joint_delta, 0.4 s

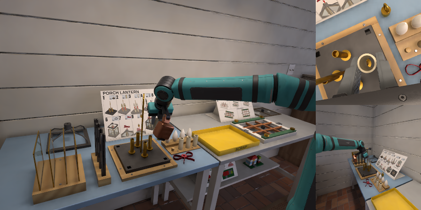R joints -22 -3 103 -25 62 -123, 683 156 193, 44 -23 -87, -45 -89 1, 24. Base. Camera 78 728 555, 69 -65 -31, -67 -74 7

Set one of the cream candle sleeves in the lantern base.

R492509508516462448495 B500500500
